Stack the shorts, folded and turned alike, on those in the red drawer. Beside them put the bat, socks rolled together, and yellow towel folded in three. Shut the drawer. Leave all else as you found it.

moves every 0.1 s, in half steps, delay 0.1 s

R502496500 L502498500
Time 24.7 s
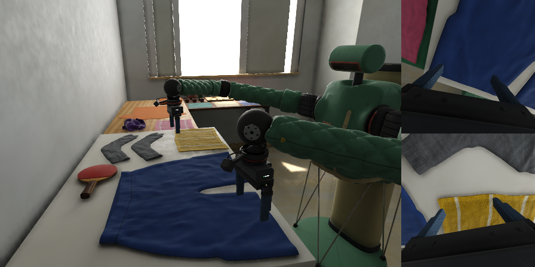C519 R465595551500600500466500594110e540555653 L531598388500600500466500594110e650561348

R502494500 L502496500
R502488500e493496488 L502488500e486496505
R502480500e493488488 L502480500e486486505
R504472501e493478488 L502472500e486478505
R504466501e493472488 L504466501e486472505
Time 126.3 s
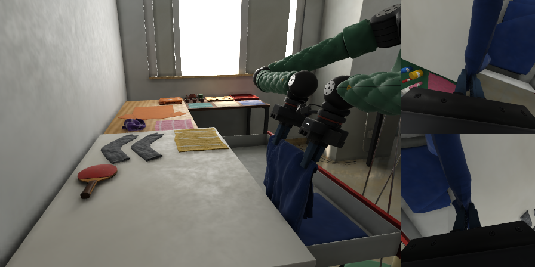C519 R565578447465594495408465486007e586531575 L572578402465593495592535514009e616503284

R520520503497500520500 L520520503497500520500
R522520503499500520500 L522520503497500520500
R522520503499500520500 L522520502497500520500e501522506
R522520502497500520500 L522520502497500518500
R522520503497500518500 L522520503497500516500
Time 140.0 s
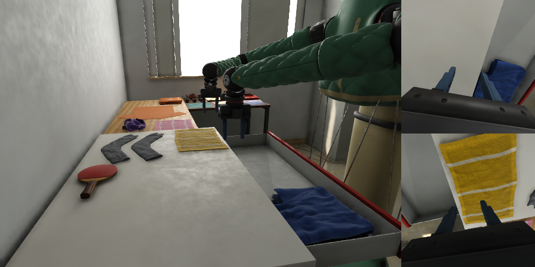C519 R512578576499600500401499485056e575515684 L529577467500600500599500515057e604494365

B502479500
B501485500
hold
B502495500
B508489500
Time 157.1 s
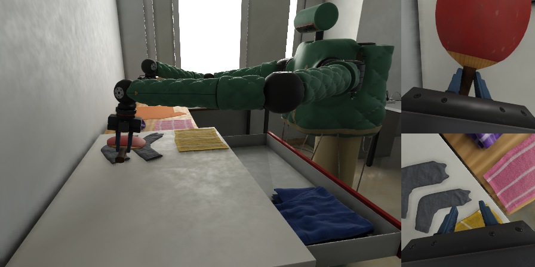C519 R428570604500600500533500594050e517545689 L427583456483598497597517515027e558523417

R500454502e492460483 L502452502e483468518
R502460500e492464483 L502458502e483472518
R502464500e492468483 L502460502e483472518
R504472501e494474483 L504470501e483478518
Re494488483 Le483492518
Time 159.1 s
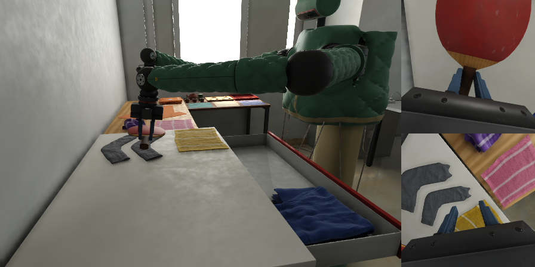C519 R428557604500600500533500594050e517532689 L449576462486599498598514515027e571511406

L591520527501500494500
L589520525501500494500
R502498502 L587518525e522510485
L589520525503500494500e527510484
L589520527503500494500e524510485
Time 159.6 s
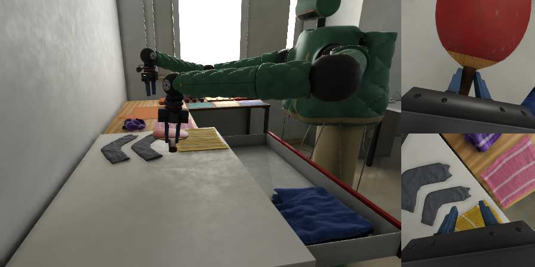C519 R427557604500600500533500594050e517532689 L473582469490599498598510515027e582514397

L589518527503500494500
L589522525
L589520527501500494500
L589522525501500494500
L587522527501500494500e520510491
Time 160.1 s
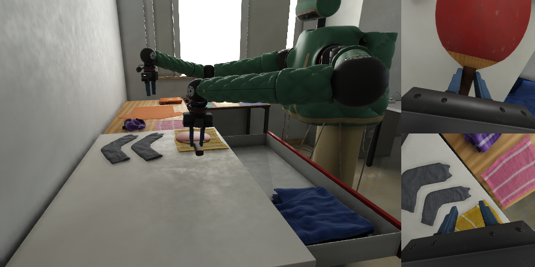C519 R428557604500600500533500594050e517532689 L496588475494600499599506515027e593516391

L589522525e522508491
L589520527503500496500e524510489
L587522525503500494500e524516489
L589522525501500494500e517512494
L589520525501500494500
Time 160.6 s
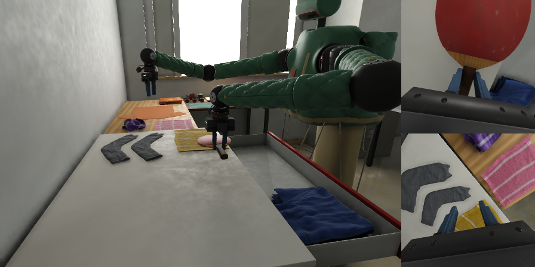C519 R428557604500600500533500594050e517532689 L519595482498600500599502515027e602519387

L591520525501500494500
L589518525501500494500
L587518525501500494500
L587518525503500494500
L587522525503500494500e514514498
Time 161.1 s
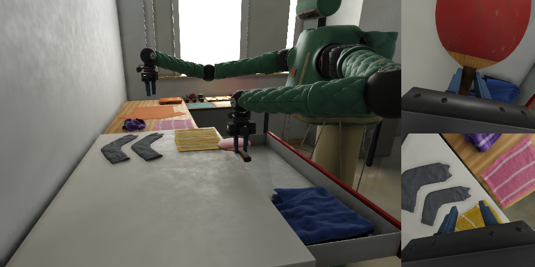C519 R428557604500600500533500594050e517532689 L543601488503600500599497515027e610522385

L586530522501500494500e513514496
L578540521e506524503
L566558520499500504500e506528501
L546570515501500508500
L531578511501500510500
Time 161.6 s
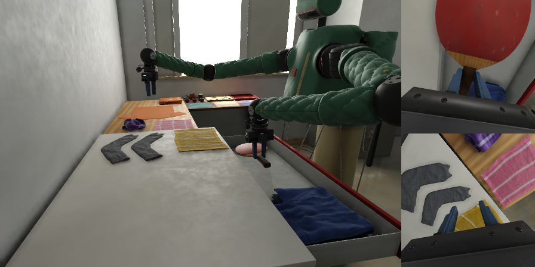C519 R428557604500600500533500594050e517532689 L564612493505600500599495515027e615527383

L519582507
L509578505499500504500
L503566505
L502554502
L502540502
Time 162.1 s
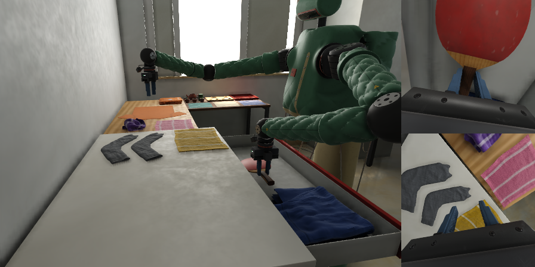C519 R427557603500600500533500594050e517532689 L568634495500600500599500515027e614537385

L500530502e483510508
L502520502
hold
hold
hold
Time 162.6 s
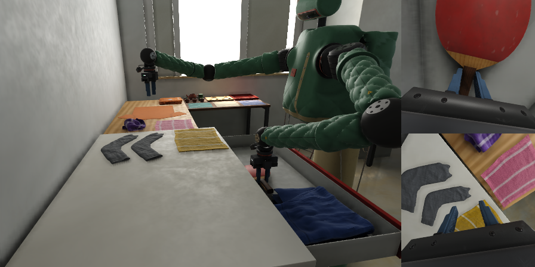C519 R427557603500600500533500594050e517532689 L568642495500600500599500515027e612540387

L502498502
L502502502
L502504502
L502504502
L502504502
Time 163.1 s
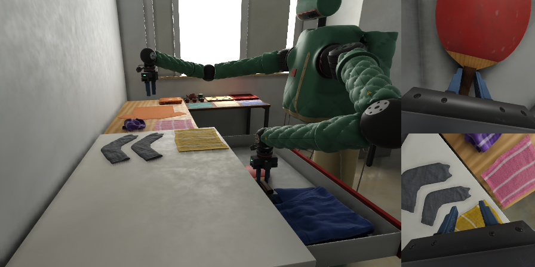C519 R427557604500600500533500594050e517532689 L568643495500600500599500515027e612540387

L502504502
L502504502
L502506502
L502506502
L502496502
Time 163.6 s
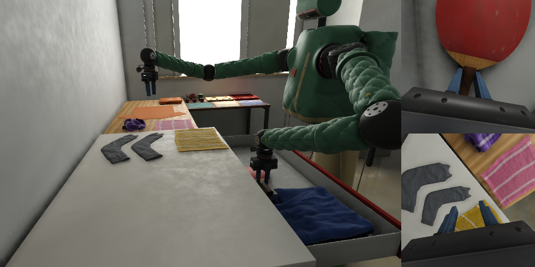C519 R428557604500600500533500594050e517532689 L568644495500600500599500515027e612541387

hold
hold
hold
hold
hold
L502496502500500500523
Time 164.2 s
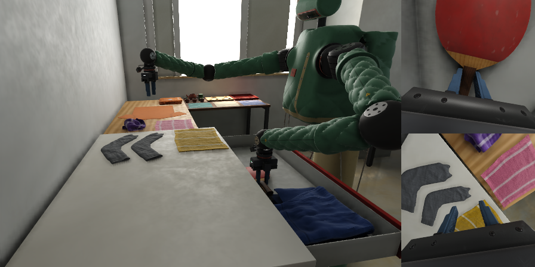C519 R427557603500600500533500594050e517532689 L568644495500600500599500515027e612541387

hold
hold
L502498500
hold
hold
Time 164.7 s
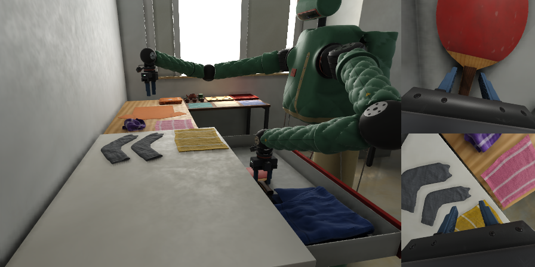C519 R427557604500600500533500594050e517532689 L568644495500600500599500515050e612541387

R502498502 L502484502
R502500502 L502470502
R500502502 L500452502
R498502500 L498438500
R496506499 L496422501
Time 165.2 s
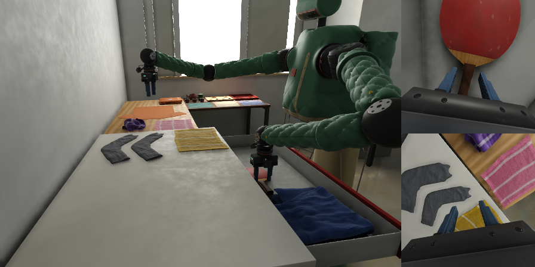C519 R427558603500600500533500594050e517532689 L568639495500600500599500515050e613539386

R494508499 L492412501500498500500
R492512497 L477408505500490500500e488462496
R491512495 L463414507500482500500e473464504
R487516492 L444422510500476500500
R485518492 L434436511500472500500
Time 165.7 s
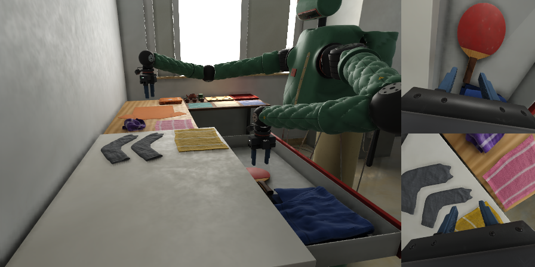C519 R425561602500600500533500594050e516533687 L563617495500600501598500522050e613530384

R485520492 L424444511500468500500
R487518492500500502500 L419450513500466502500
R485518492 L417456512500468502500
R485518492 L413460514500468502500e435488527
R487518492500500502500 L413466514499468504500
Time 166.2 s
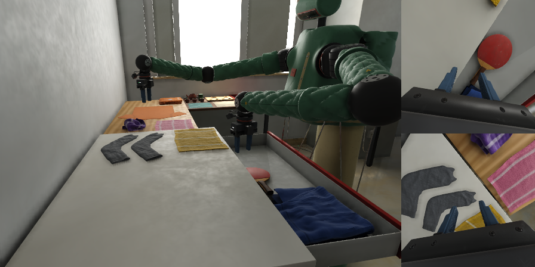C519 R420567599500600500533500594050e514535682 L542603498499600500587500549050e602526388

R485518492 L409468513499466504500
R485518490502500502500 L411472511501466504500
R485518490 L409474511501468504500
R487518490 L409476511499468504500e438494536
R487518492500500502500 L409480513499468504500
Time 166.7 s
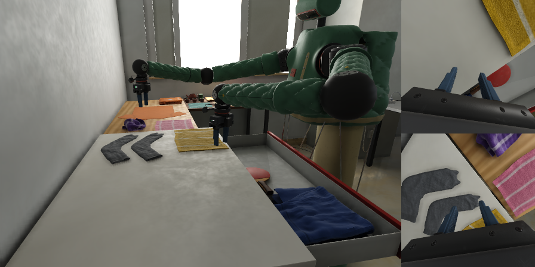C519 R416573596499600501533500594050e513537677 L518595500497600500568502573050e588524395

R485518490 L407480513501468504500
R485518490500500502500 L407484511501470504500
R485518490 L407488511499470504500
R485520490502500502500 L405492513499470504500e436502549
R486520488 L405494513501470504500
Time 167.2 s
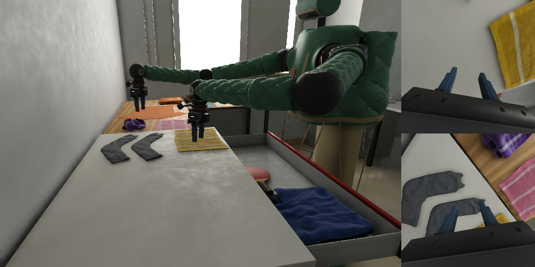C519 R411578594498600501533500594050e511538672 L493592503494600499544503590050e574524404

R487518490499500504500 L407494511501470504500
R487518490 L408498509499468504500
R485518490 L408498509499468506500
R486520488e489500452 L406498511501468506500e439508560
R486520488502500502500 L406500511501468506500e440506566
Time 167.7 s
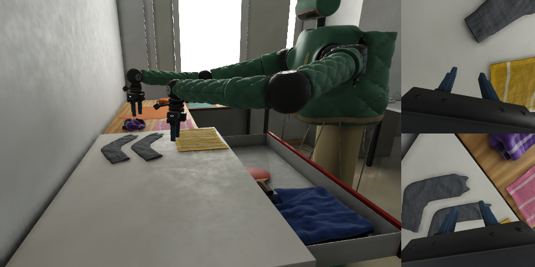C519 R407584590496600501533500594050e510540667 L467591506492600498517503599050e560525416

R486518488 L408500509499468504500e444510567
R488518488500500502500 L410504509499468504500e443516573
R488518488500500502500 L408504509499468506500e444518577
R488518488 L408506509501468506500e444516581
R488520488501500504500 L408510509501468506500e445514585
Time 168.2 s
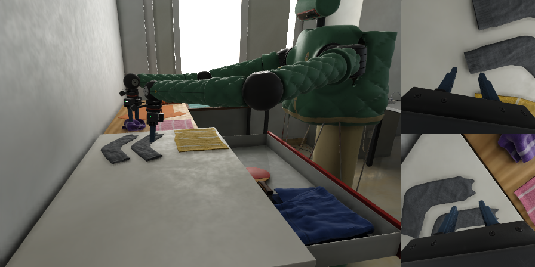C519 R402591587495600502533500594050e509540661 L441592508490599496487503599050e547526432

R486520486 L406510509501466506500
R486518486 L408510509499468506500
R488518488500500502500 L412514508499468504500
R491514491 L424514505499472504500
R493510491 L437512505499478504500
